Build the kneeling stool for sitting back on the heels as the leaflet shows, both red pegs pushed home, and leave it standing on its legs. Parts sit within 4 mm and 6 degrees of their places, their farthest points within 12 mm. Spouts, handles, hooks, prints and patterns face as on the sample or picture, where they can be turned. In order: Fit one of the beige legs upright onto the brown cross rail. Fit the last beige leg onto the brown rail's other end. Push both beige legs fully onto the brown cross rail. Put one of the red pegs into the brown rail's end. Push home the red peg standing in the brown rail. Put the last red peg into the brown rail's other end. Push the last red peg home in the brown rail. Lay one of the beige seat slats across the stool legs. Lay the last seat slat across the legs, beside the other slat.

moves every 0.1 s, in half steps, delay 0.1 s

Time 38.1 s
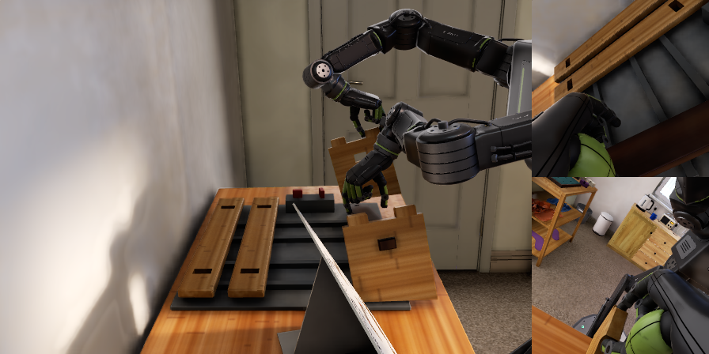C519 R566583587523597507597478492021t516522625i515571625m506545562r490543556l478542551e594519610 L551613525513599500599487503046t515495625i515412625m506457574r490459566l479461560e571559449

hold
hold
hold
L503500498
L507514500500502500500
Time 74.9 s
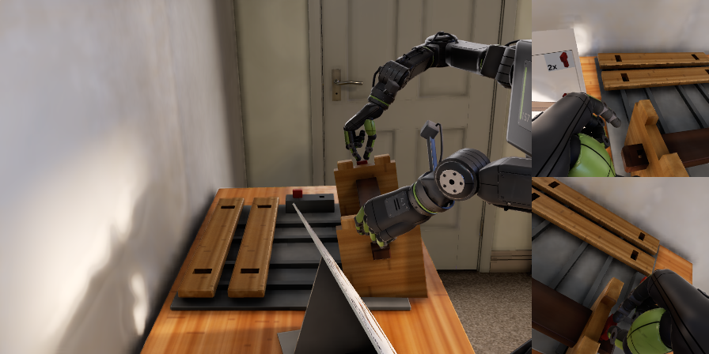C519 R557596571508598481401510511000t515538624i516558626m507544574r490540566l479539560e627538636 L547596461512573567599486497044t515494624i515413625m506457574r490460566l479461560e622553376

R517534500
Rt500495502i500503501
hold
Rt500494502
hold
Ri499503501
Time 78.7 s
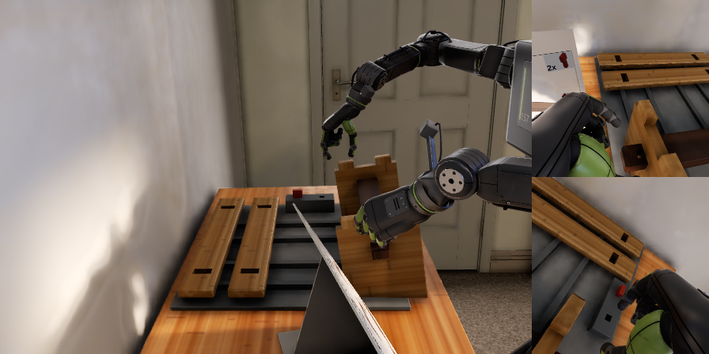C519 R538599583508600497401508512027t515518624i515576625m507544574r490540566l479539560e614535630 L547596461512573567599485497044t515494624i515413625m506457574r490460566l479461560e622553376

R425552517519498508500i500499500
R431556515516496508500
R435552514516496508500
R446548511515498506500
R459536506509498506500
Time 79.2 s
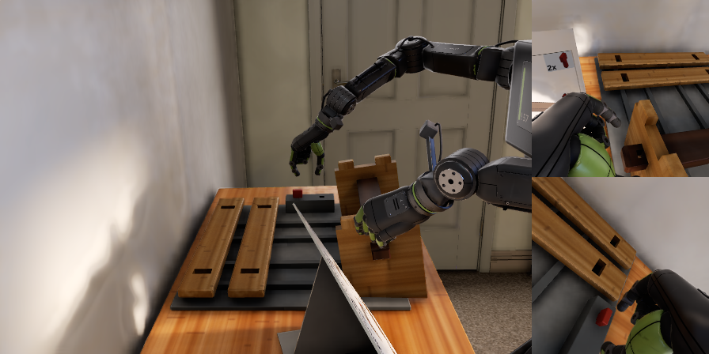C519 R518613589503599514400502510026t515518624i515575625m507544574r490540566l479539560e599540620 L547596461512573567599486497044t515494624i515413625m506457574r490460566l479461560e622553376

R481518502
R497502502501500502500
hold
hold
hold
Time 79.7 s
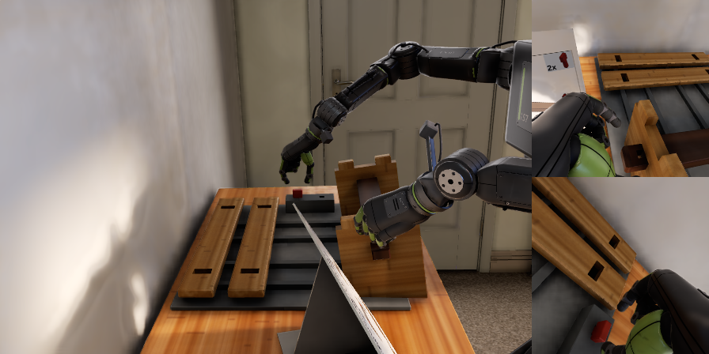C519 R513617590502599517400500509026t515518624i515575625m507544574r490540566l479539560e598541619 L547596461512573567599486497044t515494624i515413625m506457574r490460566l479461560e622553376

R502500499
hold
hold
R505518504501500502500
R506538508e494514495
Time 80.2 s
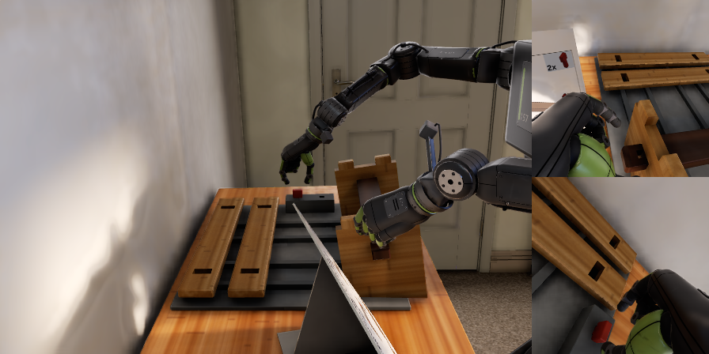C519 R514619590501599517400500509026t515518624i515575625m507544574r490540566l479539560e597542619 L547596461512573567599486497044t515494624i515413625m506457574r490460566l479461560e622553376

R504544509501500502500
R500536507
R502520503
R503504500
R503498500
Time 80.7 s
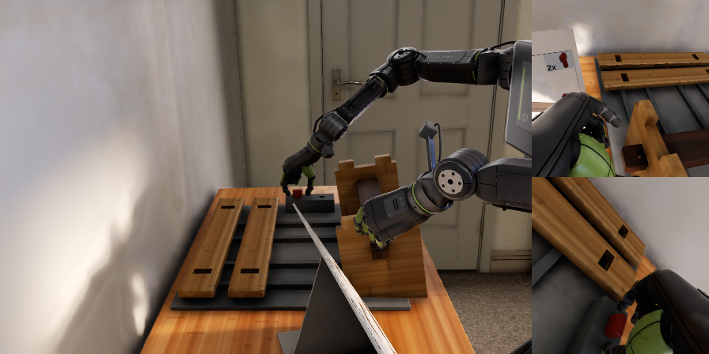C519 R514627592501598518400499509026t515518624i515575625m507544574r490540566l479539560e597545618 L547596461512573567599486497044t515494624i515413625m506457574r490460566l479461560e622553376

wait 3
Rt500505500i500496500
R500496500
Ri500496500
R501496502t500504500i500496500
Rt500504500i500496500
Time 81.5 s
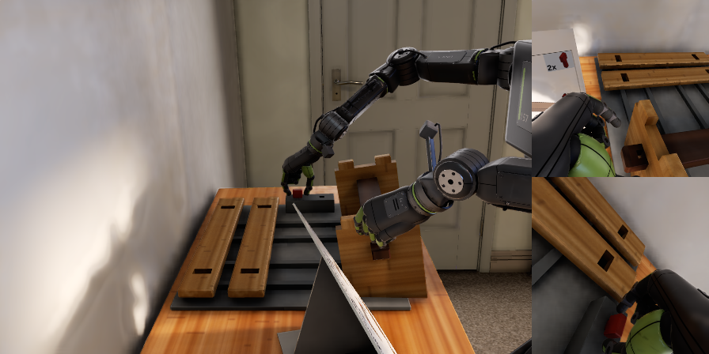C519 R514626592501598518400499509020t515523624i515571625m507544574r490540566l479539560e597545618 L547596461512573567599486497044t515494624i515413625m506457574r490460566l479461560e622553376

Rt500504500i500496500
Rt500504500i500496500
R503496500t500504500i500496500
R503480500t500506499i500494499
R502464499t502520493i503480493m500500497r500501498l500501498
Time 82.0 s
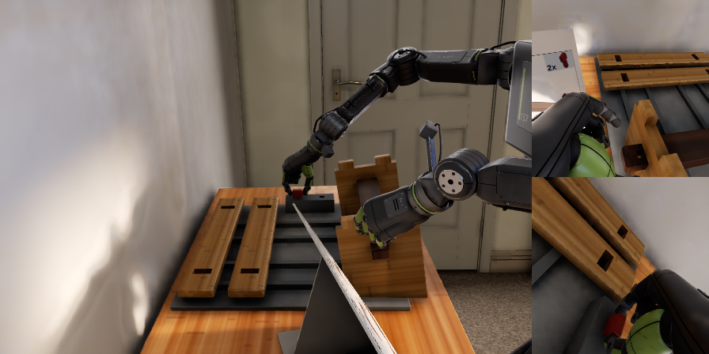C519 R514626592501598518400499509014t515527625i515567626m507544574r490540566l479539560e597544618 L547596461512573567599485497044t515494624i515413625m506457574r490460566l479461560e622553376

R503454498t504533486i506468486r500500497l501500497
R509450496t504536483i507465483m500500497l501500497
R517440490500500497500t504537483i507464482m500500497r500500497l501501497e506468505
R524432485501500494500m500500497r500500497l501500498
R522438483501502494500m500500497r500500497l500500498
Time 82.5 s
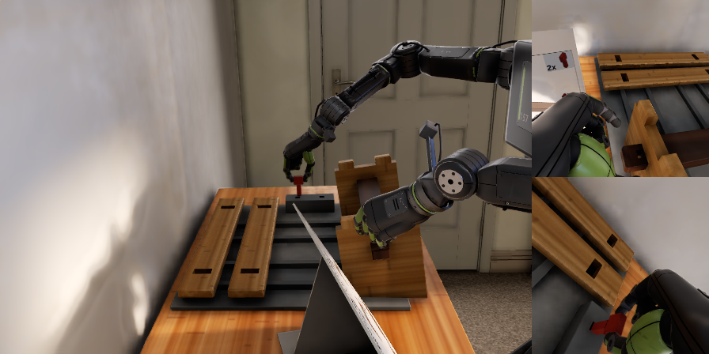C519 R516612590502598518400500509010t516530624i515566625m507544570r490540562l479540556e600537621 L547596461512573567599486497044t515494624i515413625m506457574r490460566l479461560e622553376

R518454487499502496500m500500497r500500497l500500498
R510474493
Rm500500497r500501497l500501498
R503498500
Rm500500497l500501498
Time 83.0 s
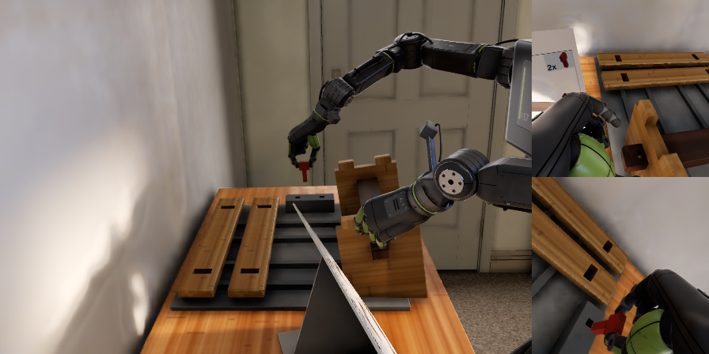C519 R519604588504598517401503510010t515530624i516566625m507544565r491541557l479541552e601535621 L547596461513573567599485497044t515494624i515413625m506457574r490460566l479461560e622553376

Rr499501499 B500500501
L503498500 B501498510
B502495526
Rm500501499r500501499l500501499 B503491543
B504488555
B505487561
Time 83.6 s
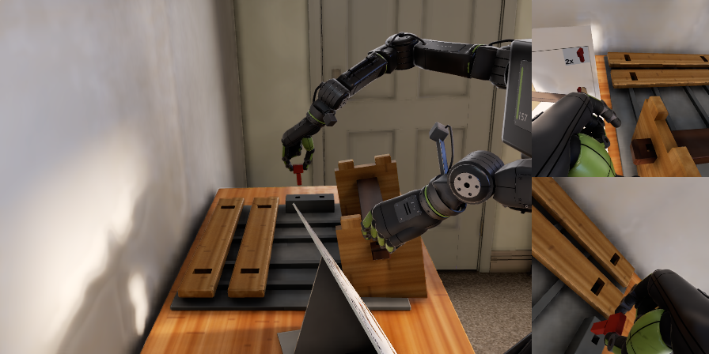C519 R511604576503598517400503500011t515530624i516566625m507545563r490542556l478542551e586535617 L551596453506573568599486507044t515494624i515413625m506457574r490460566l479461560e637553376

B506488562
B505489557
B504491546
B502494530
hold
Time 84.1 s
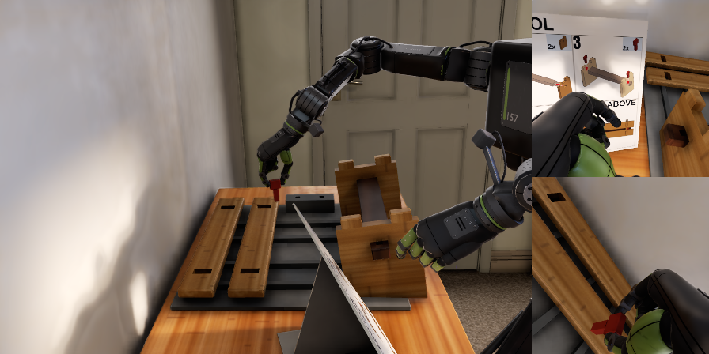C519 R496604550499598518402503480011t515530624i516566625m507545563r490542556l478542551e564535606 L561596438492573568595485527044t515494624i515413625m506457574r490460566l479461560e659553380

hold
hold
hold
hold
hold
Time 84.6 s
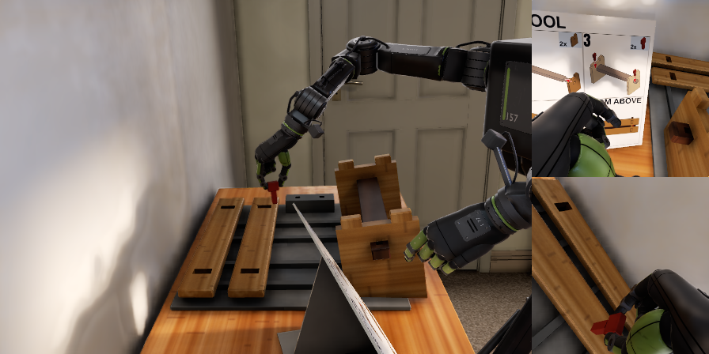C519 R496604549499598518402503479011t515530624i516566625m507545563r490542556l478542551e564535606 L562596437491573568595486528044t515494624i515413625m506457574r490460566l479461560e659553380

hold
hold
R518486481500504500500 Lt500494500i500506500
R535472456500508497500
R549458435500510497500 Li500506500
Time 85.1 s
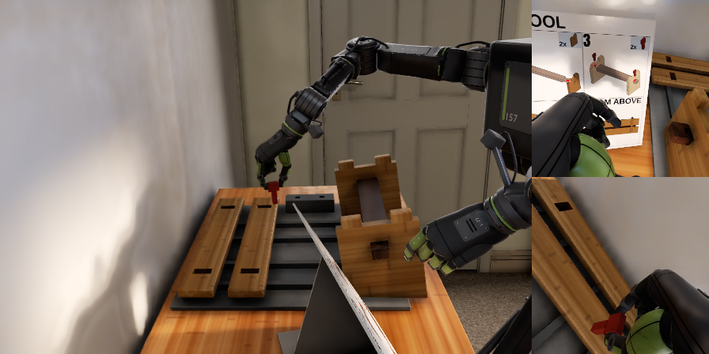C519 R498602546500598517402503481011t515530624i516566625m507545563r490542556l478542551e563534604 L561596438491573568595486528040t515491624i515416625m506457574r490460566l479461560e659553380

R561450421500512497500e479468449 Lt500496500i500506500
R566446415500512497500 Lt500497500
R566448415502514496500 Lt500497500i499505500
R566448415502514496500 Lt500496500i499505500
R566448415501514494500e484464416 Lt500496500i500504500
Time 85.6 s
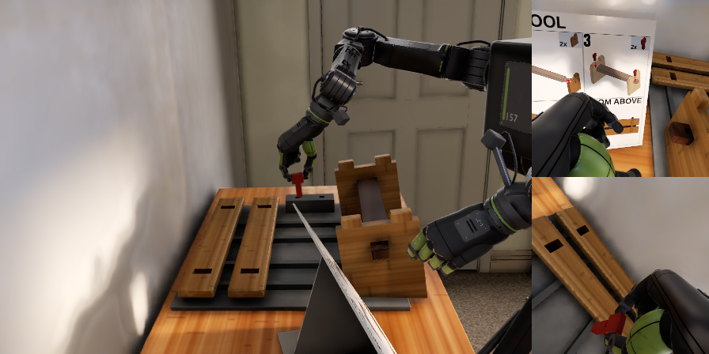C519 R514589523505598518400506493011t515530624i516566625m507545563r490542556l478542551e557525588 L562596437491573568595486528030t515485624i515424625m506457574r490460566l479461560e659553380

R565454410501514494500e488464408 Lt500496500i500504500
R561460406500512497500e492472400 Lt500496500i500505500
R556470402500510497500e497480394 Lt500496500
R554478399500510497500 Lt500496500i500504500
R551484396500510497500 Lt500496500i500504500
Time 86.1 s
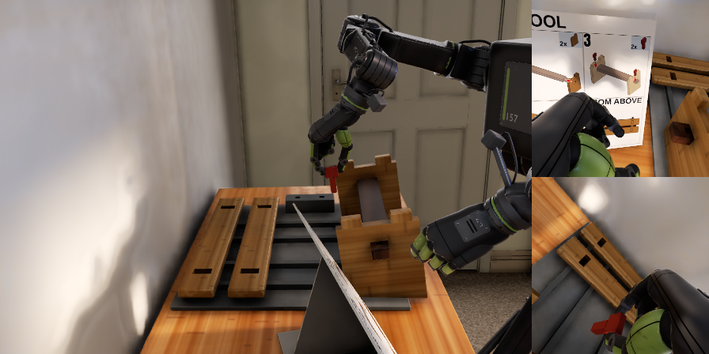C519 R530579496510598517401509505011t515530624i516566625m507545563r490542556l478542551e555518560 L562596437491573568595485528021t515479624i515430625m506457574r490460566l479461560e659553380

R549492395500508497500 Lt500496500i500504500
R548502401499508498500e525506393 Lt500496500i500505500
R544516416499506498500e524520406 Lt500496500i500505500
R533544455499504498500e509540446 Lt500496500i500505500
R521570494e495546481 Lt500496500i501505500
